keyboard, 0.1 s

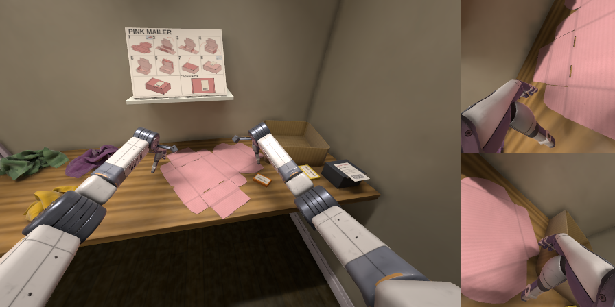R 144 456 677, 19 98 8, 7 -10 99, 96, tips 15 -12 123, 21 106 124, 4 107 125, -12 107 121, -28 102 103. L -361 467 617, -32 95 -2, -4 -4 -100, 96, tips 15 12 123, 21 -106 124, 4 -106 125, -13 -107 122, -28 -104 102. Base. Camera 1337, 0 55 83, 100 0 0

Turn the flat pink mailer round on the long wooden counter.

R> d9 s2 q1
